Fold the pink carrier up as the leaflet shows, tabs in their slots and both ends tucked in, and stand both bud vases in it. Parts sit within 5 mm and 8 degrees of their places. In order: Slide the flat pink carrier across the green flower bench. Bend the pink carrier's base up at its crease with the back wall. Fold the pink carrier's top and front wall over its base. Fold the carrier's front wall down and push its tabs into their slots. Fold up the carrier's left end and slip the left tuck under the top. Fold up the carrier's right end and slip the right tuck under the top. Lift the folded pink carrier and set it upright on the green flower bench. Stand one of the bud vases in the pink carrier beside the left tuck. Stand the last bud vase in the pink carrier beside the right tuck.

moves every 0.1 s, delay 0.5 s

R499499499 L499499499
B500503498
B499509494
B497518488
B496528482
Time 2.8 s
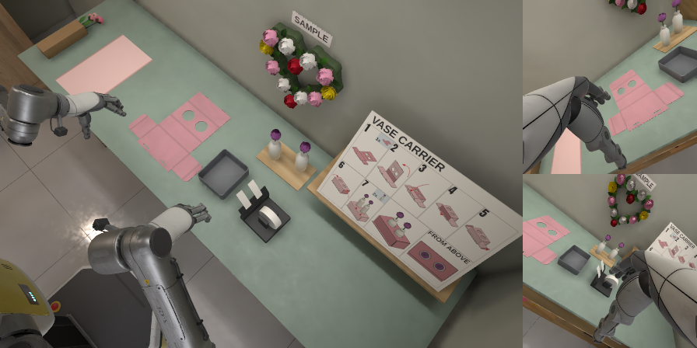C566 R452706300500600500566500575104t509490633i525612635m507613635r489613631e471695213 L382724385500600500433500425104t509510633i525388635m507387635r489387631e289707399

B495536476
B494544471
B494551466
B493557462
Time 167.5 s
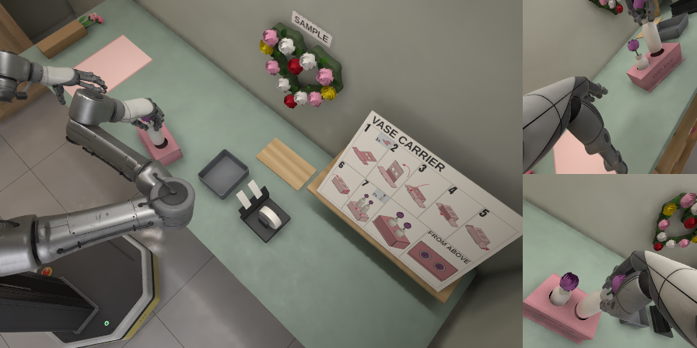C566 R412735394504600500583497556014t516533634i524565636m506562635r489558631e447697313 L344748427510599504407510464104t508519630i526373628m506368632r486371626e231725415

Rt499522492
Rt499523493m501496499
Rt498523493
R499501498500500499500t498523492
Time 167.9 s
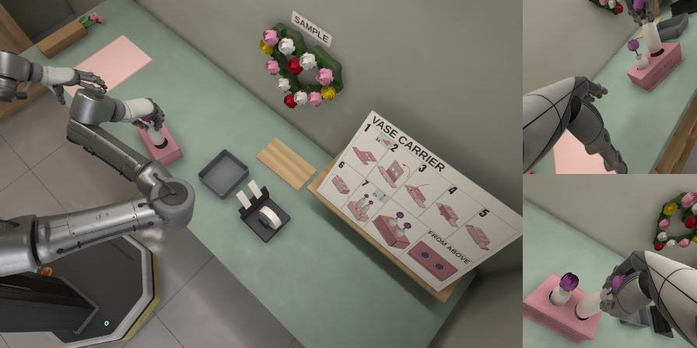C566 R412736394504600500583497556014t516533634i524565636m506562635r489558631e447697313 L344748427510599504407510464104t508519630i526373628m506368632r486371626e231725415

R499505498500500497500t498523492m500495498e500496503
R499509498500500497500t498523492e501491504
R500512499t498523492e501494502
R500520499t498523492e499504499
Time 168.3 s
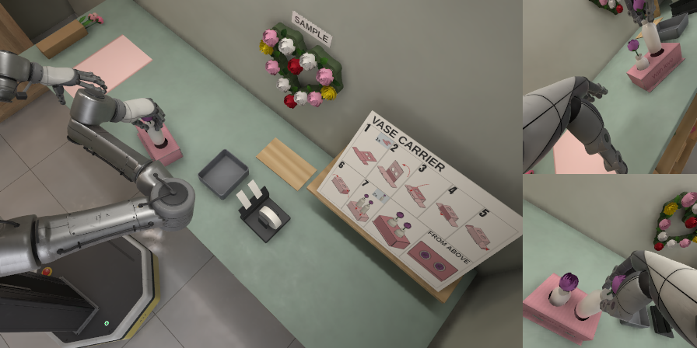C566 R412736394504600500583497556014t516533634i525565635m506562636r489558631e447697312 L344748427510599504407510464104t508519630i526373628m506368632r486371626e231725415

R500532499t498523492e496515497
R500535499t498523492e495518497
R500528498500500500500t498523492
R500516498t498523492
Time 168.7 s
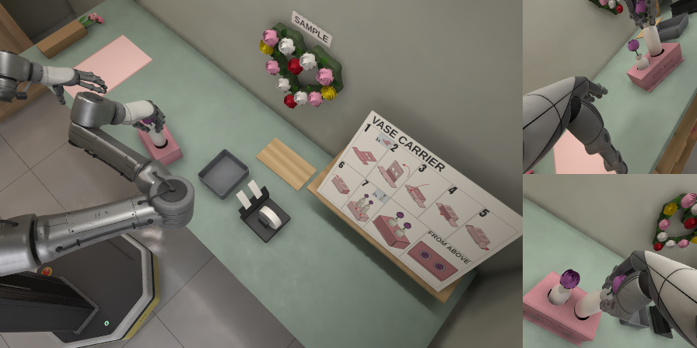C566 R412739394507600500583494556014t516533634i525565635m507562636r489558631e447695313 L344748427510599504407510464104t508519630i526373628m506368632r486371626e231725415

R499506498t498523492
R499500499t498523492
Rt498523492
Rt498523492
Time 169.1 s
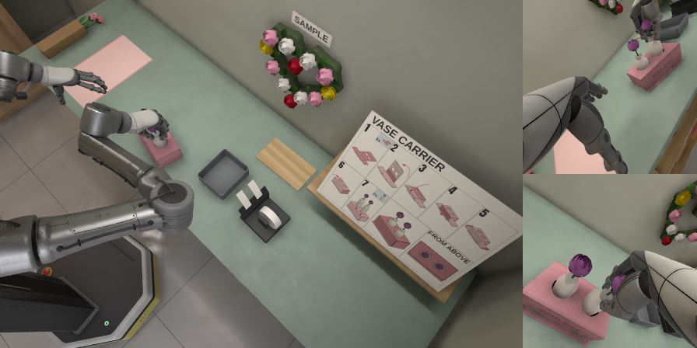C566 R412752394507600499582495556014t516533634i525565635m507562636r489558631e446700312 L344748427510599504407510464104t508519630i526373628m506368632r486371626e231725415

Rt499512497i499490497m500498499
Rt500499500i500499500m500499500
Ri500501500m500501500r500501500
hold
Rt500500499i499501500m500502500r500502500
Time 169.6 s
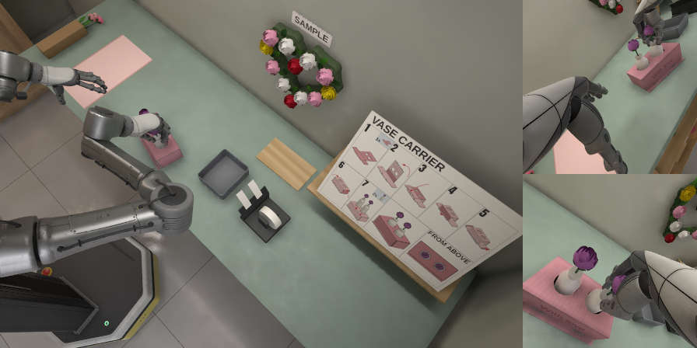C566 R412755393507600499582494556014t516533634i525565635m507562636r489558631e445702312 L344748427510599504407510464104t508519630i526373628m506368632r486371626e231725415

Ri500501500r500502500
Rt499496500i500505500m500506500r500506500
Rt499492500i500509499m500511499r500512500
Rt498491500i500510499m500513499r500517500
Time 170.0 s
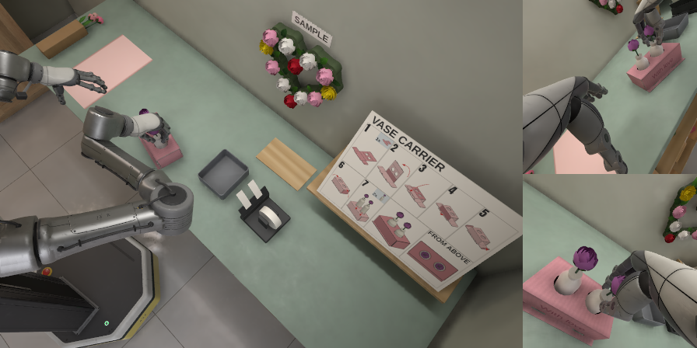C566 R412755393507600500582494556018t515530634i525566636m507563636r489558631e446702312 L344748427510599504407510464104t508519630i526373628m506368632r486371626e231725415

Rt498491500i500510500m500512499
Rt498491500i500510500m500511500r500514500
Rt498490500i500510500m500511500r500513500
Rt498489500i500511500m500511500r500514500
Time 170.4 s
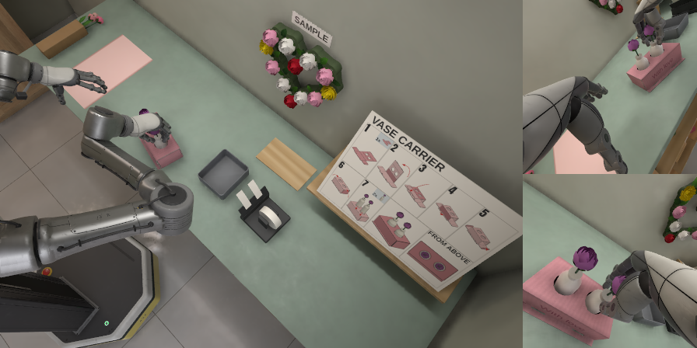C566 R412755393507600500582494556024t515528634i525570636m507567636r489563631e446702312 L344748427510599504407510464104t508519630i526373628m506368632r486371626e231725415

Rt499492500i500509500m500509500r500510500
hold
Rt500499500
Rt500501500
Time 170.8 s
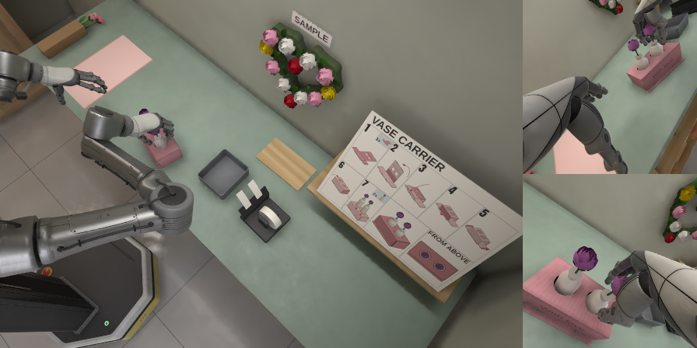C566 R412755393507600500582494556050t513517634i525583635m507583635r489582631e446702312 L344748427510599504407510464104t508519630i526373628m506368632r486371626e231725415

hold
hold
hold
hold
hold
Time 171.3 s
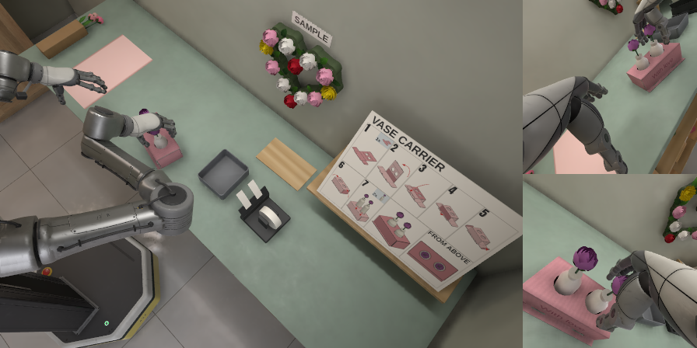C566 R412755393507600500582494556069t512508634i525594635m507594635r489594631e446702312 L344748427510599504407510464104t508519630i526373628m506368632r486371626e231725415

R500498499
R500497499
R500497499
R500497499
R499487499
R499469499
R500457499e506476506
R500453499e507470507
R506461489e511462497
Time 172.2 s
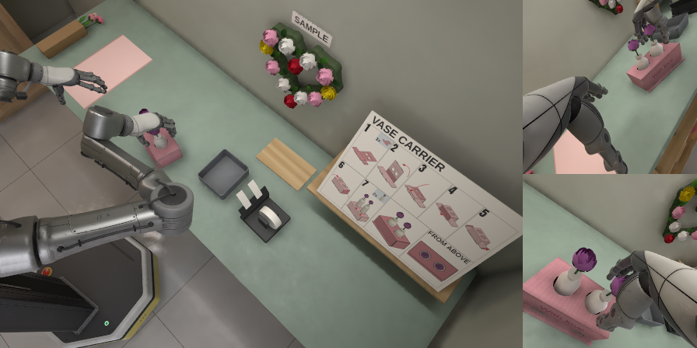C566 R412754393507600500582494556069t512508634i525594635m507594635r489594631e446702312 L344748427510599504407510464104t508519630i526373628m506368632r486371626e231725415

R517476472e518468472
R526488459e518479455
R529492455
R529492455
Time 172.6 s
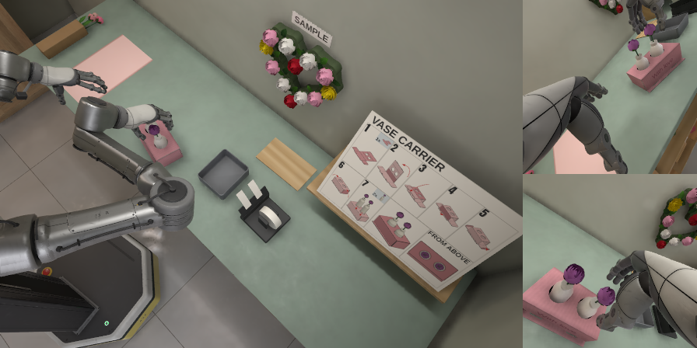C566 R412741394507600500582494556069t512508634i525594635m507594635r489594631e447697313 L344748427510599504407510464104t508519630i526373628m506368632r486371626e231725415

R528492456
R521494466
R510496484
hold
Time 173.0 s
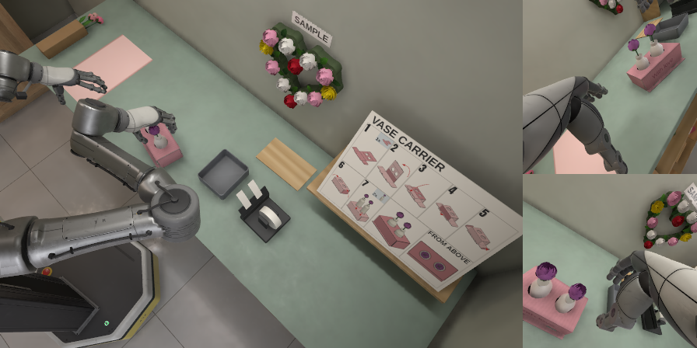C566 R420731382507600500582494556069t512508634i525594635m507594635r489594631e454684303 L344748427510599503407510464104t508519630i526373628m506368632r486371626e231725415

hold
hold
R499499498
hold
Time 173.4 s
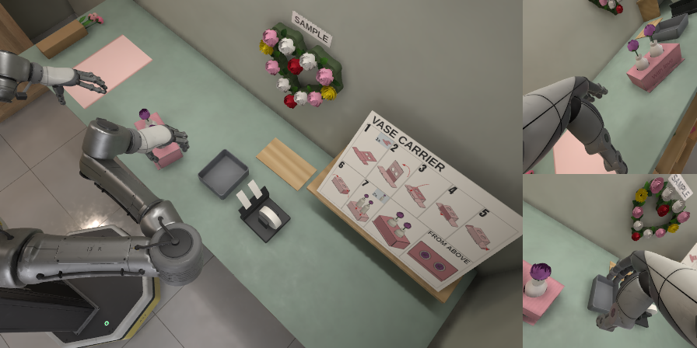C566 R431729366507600500582494556069t512508634i525594635m507594635r489594631e458677280 L345747427510599504407510464104t508519630i526373628m506368632r486371626e231725414

hold
hold
hold
hold
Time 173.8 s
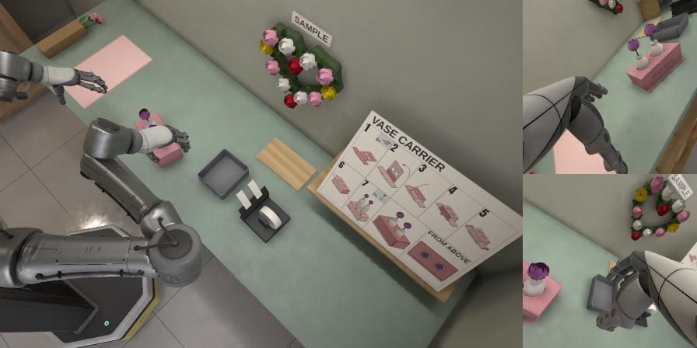C566 R431729366507600500582495556069t512508634i525594635m507594635r489594631e458677279 L345748427510599503407510464104t508519630i526373628m506368632r486371626e231725415

hold
hold
hold
hold
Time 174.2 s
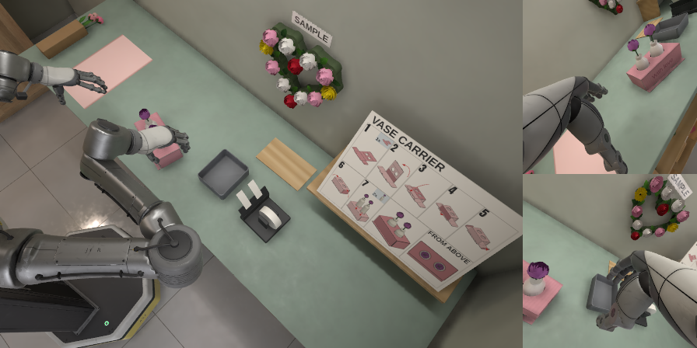C566 R431729366507600500582494556069t512508634i525594635m507594635r489594631e458677278 L345748427510599504407510464104t508519630i526373628m506368632r486371626e231725415

hold
hold
hold
hold
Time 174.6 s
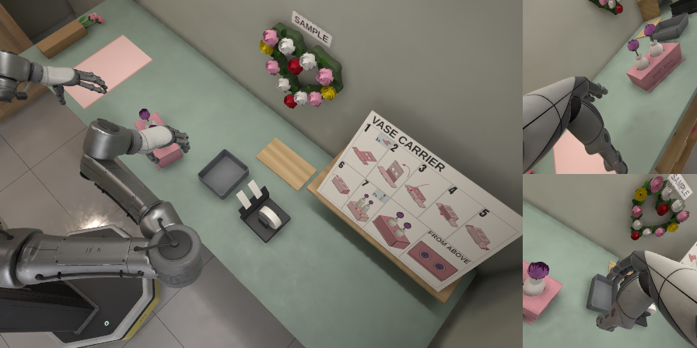C566 R431729366507600500582494556069t512508634i525594635m507594635r489594631e458677278 L345748427510599504407510464104t508519630i526373628m506368632r486371626e231725415

done
